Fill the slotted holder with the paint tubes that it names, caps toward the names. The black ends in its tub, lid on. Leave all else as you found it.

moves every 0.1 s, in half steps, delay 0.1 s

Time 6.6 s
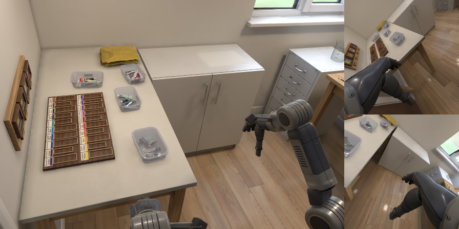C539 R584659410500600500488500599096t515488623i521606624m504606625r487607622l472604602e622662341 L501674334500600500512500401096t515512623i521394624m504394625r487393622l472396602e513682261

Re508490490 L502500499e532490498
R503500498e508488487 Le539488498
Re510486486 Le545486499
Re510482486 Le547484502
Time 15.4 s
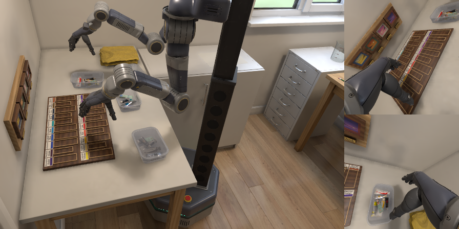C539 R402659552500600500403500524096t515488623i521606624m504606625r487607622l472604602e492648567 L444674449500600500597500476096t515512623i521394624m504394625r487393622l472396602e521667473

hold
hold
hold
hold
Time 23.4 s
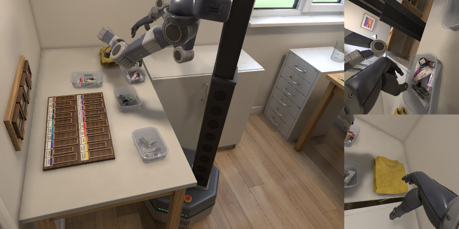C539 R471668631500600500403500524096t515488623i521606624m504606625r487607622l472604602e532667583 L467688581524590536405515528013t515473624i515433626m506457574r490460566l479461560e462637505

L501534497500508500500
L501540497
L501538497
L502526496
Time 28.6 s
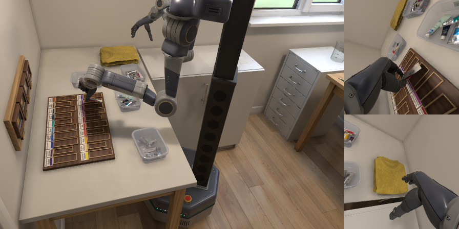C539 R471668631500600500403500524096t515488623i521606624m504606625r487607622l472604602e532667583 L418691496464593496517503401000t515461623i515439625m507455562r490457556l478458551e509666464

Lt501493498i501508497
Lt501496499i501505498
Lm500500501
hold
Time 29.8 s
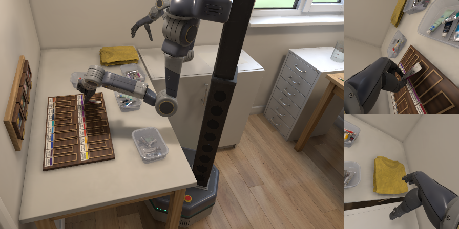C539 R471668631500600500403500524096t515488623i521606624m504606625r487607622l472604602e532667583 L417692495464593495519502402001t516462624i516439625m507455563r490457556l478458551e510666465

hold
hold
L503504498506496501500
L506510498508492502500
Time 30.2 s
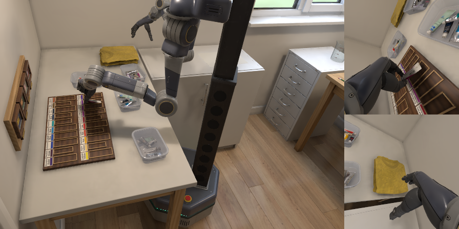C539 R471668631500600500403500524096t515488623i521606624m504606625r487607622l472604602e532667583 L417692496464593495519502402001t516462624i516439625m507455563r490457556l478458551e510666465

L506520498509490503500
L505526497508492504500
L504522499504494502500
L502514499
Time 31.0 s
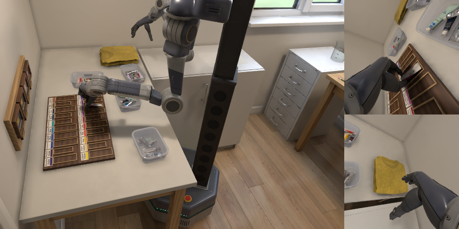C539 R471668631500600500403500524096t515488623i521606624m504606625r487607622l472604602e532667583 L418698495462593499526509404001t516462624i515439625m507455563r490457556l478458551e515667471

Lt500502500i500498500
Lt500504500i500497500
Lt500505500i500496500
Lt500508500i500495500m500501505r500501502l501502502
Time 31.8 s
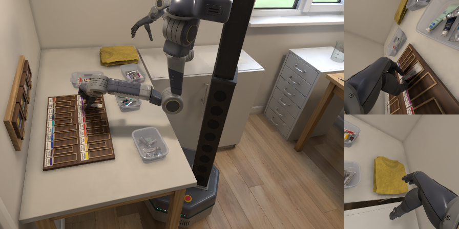C539 R471668631500600500403500524096t515488623i521606624m504606625r487607622l472604602e532667583 L418698495462593499526509404013t515472624i516433625m507455570r490459561l479461555e515667471

Lt500501500m499501504
Lr500500502l500500502
Lr500500502
Lr500500502l501500502
L502498499t500501500i500499500r500501503
L502490499r500500502
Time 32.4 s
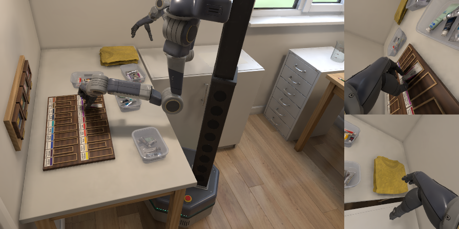C539 R471668631500600500403500524096t515488623i521606624m504606625r487607622l472604602e532667583 L418698495462593499526509404014t515473624i516433625m506457574r490459565l479461559e515667471

L503476501i499500500r500501501
L506454508
L511436519501500497500
L519442545500498493500
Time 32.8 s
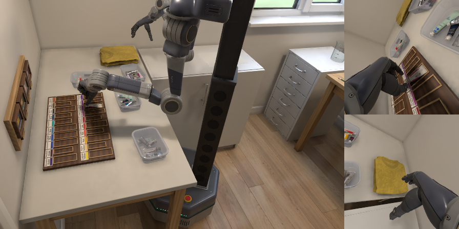C539 R471668631500600500403500524096t515488623i521606624m504606625r487607622l472604602e532667583 L419689497463593499526509404015t515474624i515432625m506457574r490460566l479461559e514667469

L529462572500496490500
L538480592501496487500
L543492603502494484500
L545498605502494484500
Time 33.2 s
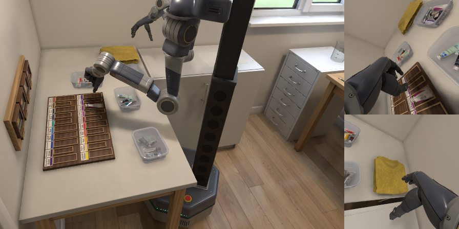C539 R471668631500600500403500524096t515488623i521606624m504606625r487607622l472604602e532667583 L426683513470595498529507405015t515474624i515432625m506457574r490460566l479461559e512667469

L543498603503494486500e472494490
L543498603503494486500
L543500603503494486500
L543500603503496486500
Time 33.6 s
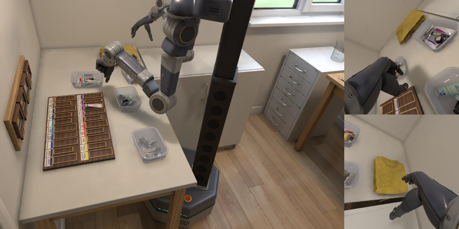C539 R471668631500600500403500524096t515488623i521606624m504606625r487607622l472604602e532667583 L436684539483598498535504406015t515474624i515432625m506457574r490460566l479461559e503666468

L543498603503496486500
L543498603504494485500
L545500602504494485500
L541510593503494486500
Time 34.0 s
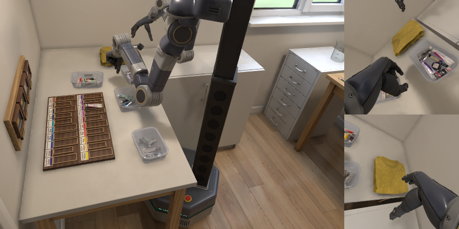C539 R471668631500600500403500524096t515488623i521606624m504606625r487607622l472604602e532667583 L445684560492600499538502407015t515474624i515432625m506457574r490460566l479461559e491663471

L535518580502496489500
L523516552503498493500
L512510525504498495500
L504506507
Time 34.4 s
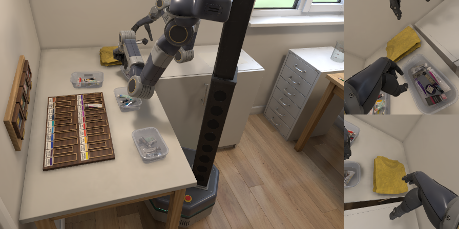C539 R471668631500600500403500524096t515488623i521606624m504606625r487607622l472604602e532667583 L451687575499600499540499408015t515474624i515432625m506457574r490460566l479461559e482659479

hold
hold
hold
hold
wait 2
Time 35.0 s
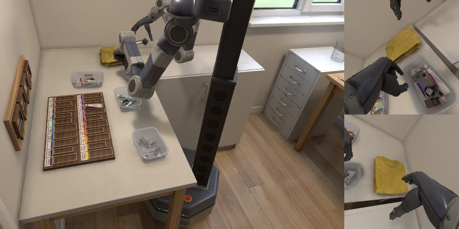C539 R471668631500600500403500524096t515488623i521606624m504606625r487607622l472604602e532667583 L451687575500600500540500409015t515474624i515432625m506457574r490460566l479461559e482659480

hold
L502498496
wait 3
L498504511
L495510521
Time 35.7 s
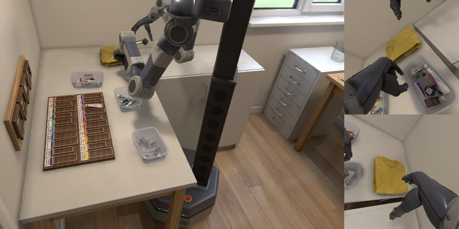C539 R471668631500600500403500524096t515488623i521606624m504606625r487607622l472604602e532667583 L452687575500600500540500409015t515474624i515432625m506457574r490460566l479461559e482659480

L495522521
L496534515e493496504
L500540507
L500540500
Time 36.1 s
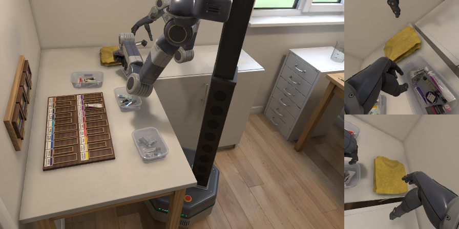C539 R471668631500600500403500524096t515488623i521606624m504606625r487607622l472604602e532667583 L450693580501600500540500409015t515474624i515432625m506457574r490460566l479461559e480658482

L503528498
L503514498
L511504502
L519500507
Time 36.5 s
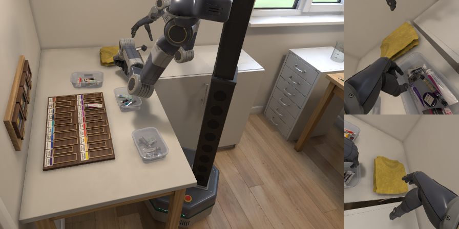C539 R471668631500600500403500524096t515488623i521606624m504606625r487607622l472604602e532667583 L450699580500600500540500409015t515474624i515432625m506457574r490460566l479461559e482659482

L526498509
L524500508
L515500504
hold
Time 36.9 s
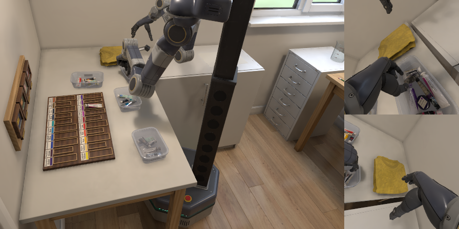C539 R471668631500600500403500524096t515488623i521606624m504606625r487607622l472604602e532667583 L455699582500600500540500409015t515474624i515432625m506457574r490460566l479461559e483660483

hold
hold
Lt500501501
hold
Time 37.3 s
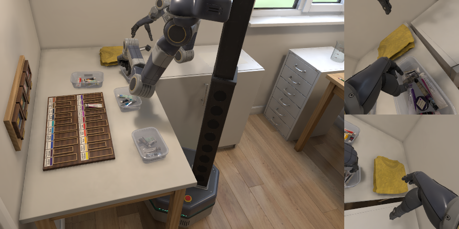C539 R471668631500600500403500524096t515488623i521606624m504606625r487607622l472604602e532667583 L455699582501600500540500409015t515474624i515432625m506457574r490460566l479461559e483660483

L502492499
L502482499
L502460499499502503500t500496499i500501500
L502434496498504501500t501491498i501506499m500500499r500500499l500499499
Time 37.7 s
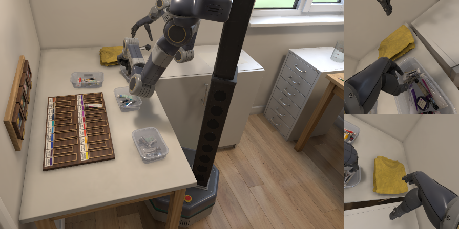C539 R471668631500600500403500524096t515488623i521606624m504606625r487607622l472604602e532667583 L455697582500600500540500409015t515475625i515432625m506457574r490460566l479461559e483659483

L504430495500516500500t500496499i500501500m500499500r500499500l500499500
L504450495499536498500t501493499i501506499m500500499r500499499l500500499
L504474492497554499500t499504501i499499501m500500501r500500501l500500501
L505490489497566499500
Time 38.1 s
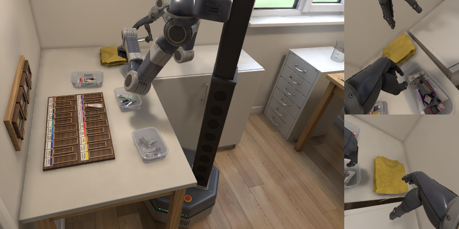C539 R471668631500600500403500524096t515488623i521606624m504606625r487607622l472604602e532667583 L456684581500600499522499402006t516467623i516436625m506457573r490459565l479461559e475655484

L508498487497572499500
L508498487497574499500t500502500i500499500
L509498489497574499500e456462517
L509498489498574501500e457460526
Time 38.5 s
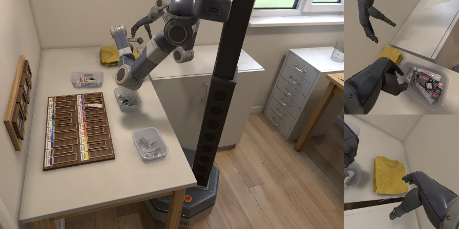C539 R471668631500600500403500524096t515488623i521606624m504606625r487607622l472604602e532667583 L457683579499600497469496405012t515472624i515434626m506457574r490460566l478461560e466648486

L509498489498576501500
L509498489498576501500
L509498489498574501500
L508500487499574503500
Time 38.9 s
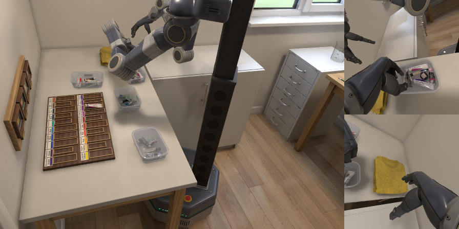C539 R471668631500600500403500524096t515488623i521606624m504606625r487607622l472604602e532667583 L459683577496600497422494437012t515472624i515434626m506457574r490460566l478461560e460640494

L507504488499572503500
L507514488499566503500
L506518491499552503500
L504516492498532501500
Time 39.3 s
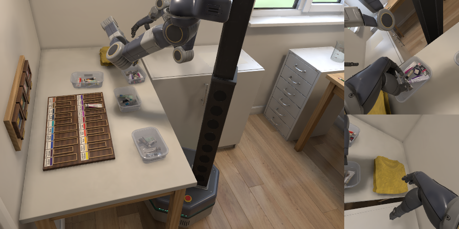C539 R471668631500600500403500524096t515488623i521606624m504606625r487607622l472604602e532667583 L459685575493600499403493479012t515472624i515434626m506457574r490460566l478461560e459635502

L504510495500514500500
hold
hold
hold
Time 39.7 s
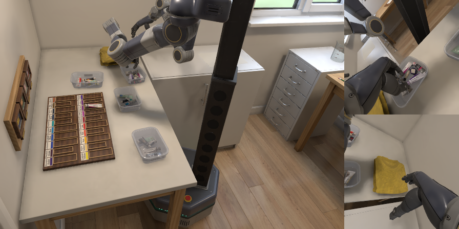C539 R471668631500600500403500524096t515488623i521606624m504606625r487607622l472604602e532667583 L460687574493600500400492494012t515472624i515434626m506457574r490460566l478461560e459634505

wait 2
L501502497t500501500i500499500
L501506494498502501500
L501516494
L502528496501500502500
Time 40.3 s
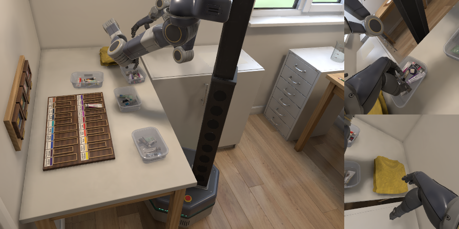C539 R471668631500600500403500524096t515488623i521606624m504606625r487607622l472604602e532667583 L460689574492600499400492495013t515473624i516433626m506457574r490460566l478461560e460634505

L501540497e506504501
L501544497500500500500
L502540499
L503534498
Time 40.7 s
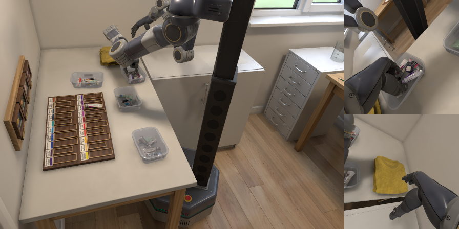C539 R471668631500600500403500524096t515488623i521606624m504606625r487607622l472604602e532667583 L460699574492600499400492494013t515473624i516433626m506457574r490460566l478461560e461635506

L501520497
L501508497
hold
L503500498
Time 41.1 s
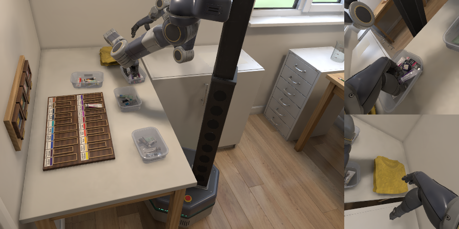C539 R471668631500600500403500524096t515488623i521606624m504606625r487607622l472604602e532667583 L460702574492600499400492494013t515473624i516433626m506457574r490460566l478461560e462636507

Lt500496500i500504500
Lt500495500i500505500
Li500505500
Lt500496500i500506500
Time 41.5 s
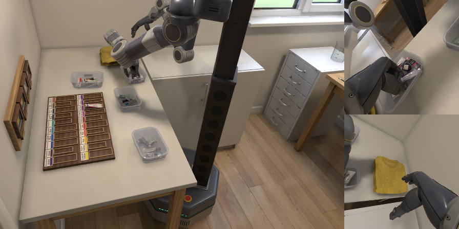C539 R471668631500600500403500524096t515488623i521606624m504606625r487607622l472604602e532667583 L460702574492600499401492494008t515470624i516436626m506457574r490460566l478461560e462636507

Lt500499500i500502500
Lt501495499i501506498m500500499r500500499l501500499
Lt501491497i501509496m500500497r500500497l501500497
Li501509497
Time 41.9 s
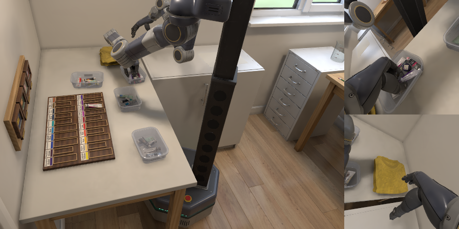C539 R471668631500600500403500524096t515488623i521606624m504606625r487607622l472604602e532667583 L460702574492600499401492494006t515469624i516439625m506457573r490460565l479461559e462636507

Lt500490497i501509497m500500497r500500497l501500497
Lm500500497r500500497l501500498
Lm500500497l500500498
Lm500500497r500500497l500500498
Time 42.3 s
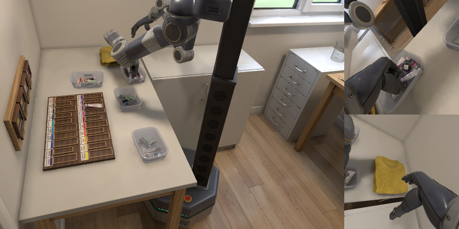C539 R471668631500600500403500524096t515488623i521606624m504606625r487607622l472604602e532667583 L460702574492600499401492494006t515468624i515439625m506456570r490460562l479461556e462636507

hold
L501496497m500500497r500499497l500499498
L501488497
L501476497m500500497r500499498l500499498
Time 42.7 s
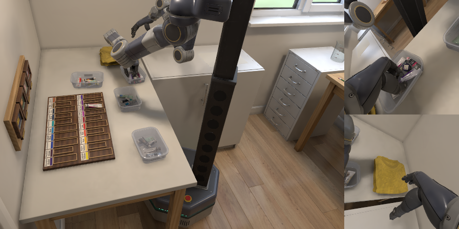C539 R471668631500600500403500524096t515488623i521606624m504606625r487607622l472604602e532667583 L460701574492600499400492494006t515468624i515439625m506456566r490460558l479460553e462636506

L502452499
L501430497m500499497r500499498l500499498
L497424492500494500500
L492432484500486500500e479488473
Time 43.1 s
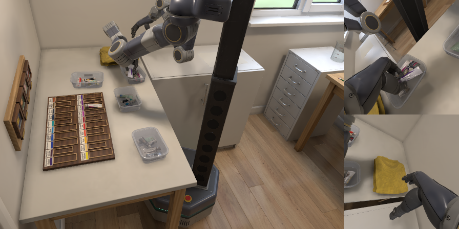C539 R471668631500600500403500524096t515488623i521606624m504606625r487607622l472604602e532667583 L459688574492600499401492493006t514468624i515439625m506455563r490459556l478459551e459634504

L474456465502470499500t502490498r499498499
L457480444503454498500
L445496429503442498500
L440498422503434498500
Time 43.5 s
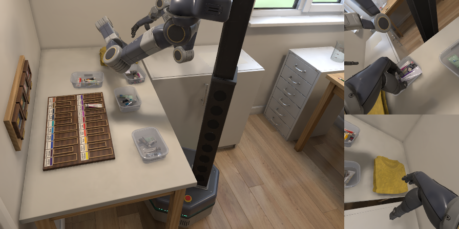C539 R471668631500600500403500524096t515488623i521606624m504606625r487607622l472604602e532667583 L451682563493600499408493461006t515468624i515439625m506455563r490457556l478458551e458638488

L439498421504432499500
L437498422504432499500e533534410
L437500422504432499500e538530421
L437500422504432502500e546530433
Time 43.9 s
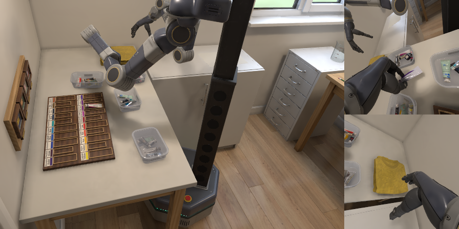C539 R471668631500600500403500524096t515488623i521606624m504606625r487607622l472604602e532667583 L437682546495600499440496420006t515468624i515439625m506455563r490457556l478458551e465646468

L438498423504430502500
L440498422504432502500
L440502422502432503500
L441506427502434503500
